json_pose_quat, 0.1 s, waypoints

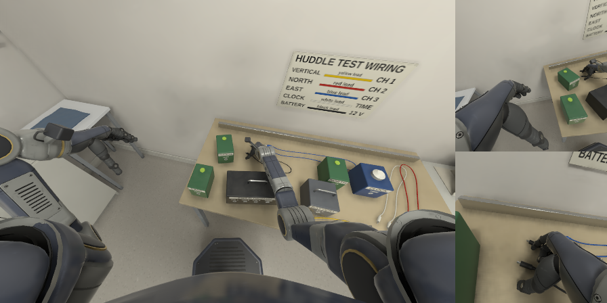R 631 -146 17, 17 40 -90, 85 -52 -6, 49, tips 15 3 125, 15 90 126, 6 43 75, -10 40 66, -22 39 60. L 372 303 390, 0 -34 -94, -100 1 0, 96, tips 15 12 123, 21 -106 124, 4 -106 125, -13 -107 122, -28 -104 102. Base. Camera 105 0 766, 58 -1 -81, -2 -100 0
{"right": {"position": [0.631, -0.146, 0.017], "rotation": [0.134, -0.853, -0.472, -0.176], "gripper": 0.049, "thumb": [0.015, 0.003, 0.125], "index": [0.015, 0.090, 0.126], "middle": [0.006, 0.043, 0.075], "ring": [-0.010, 0.040, 0.066], "little": [-0.022, 0.039, 0.060]}, "left": {"position": [0.372, 0.303, 0.390], "rotation": [0.121, 0.695, -0.699, 0.122], "gripper": 0.096, "thumb": [0.015, 0.012, 0.123], "index": [0.021, -0.106, 0.124], "middle": [0.004, -0.106, 0.125], "ring": [-0.013, -0.107, 0.122], "little": [-0.028, -0.104, 0.102]}, "base": [0.000, 0.000, 0.000]}

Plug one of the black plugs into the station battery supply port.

{"right": {"position": [0.631, -0.146, 0.014], "rotation": [0.137, -0.854, -0.471, -0.173], "gripper": 0.042, "thumb": [0.016, 0.009, 0.120], "index": [0.015, 0.082, 0.112], "little": [-0.021, 0.039, 0.060]}, "left": {"position": [0.373, 0.303, 0.389]}}
